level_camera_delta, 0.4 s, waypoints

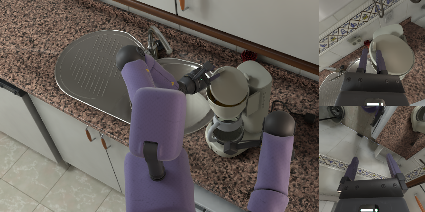R 161 982 536, 0 100 0, -8 0 100, 68. L 60 1209 1040, 71 31 64, 46 48 -74, 20. Camera 1625, -8 80 60, 99 10 0

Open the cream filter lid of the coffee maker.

R498500500 L465520528483503479500
